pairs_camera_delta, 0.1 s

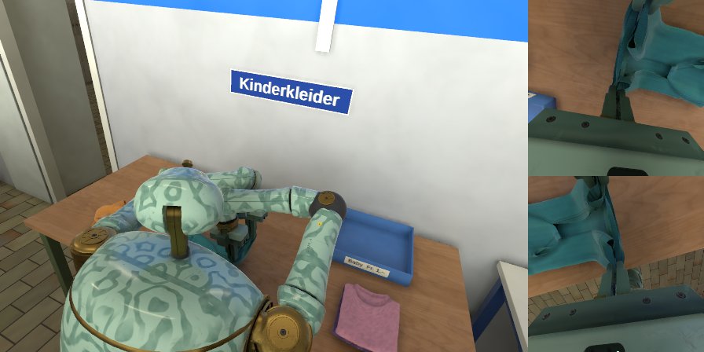R -99 252 951, 7 87 49, 90 16 -40, 5. L -43 202 1045, 5 90 43, -90 -14 40, 4. Base. Camera 1665, 6 -86 -51

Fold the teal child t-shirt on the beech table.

R: position x=+0 y=+0 z=+0 rotation rx=-0.1 ry=+0.0 rz=-0.1 grip=-2 | L: position x=+0 y=+0 z=+0 rotation rx=+0.0 ry=+0.0 rz=-0.1 grip=-2 | base forward=+0 left=+7 turn_left=+0.0
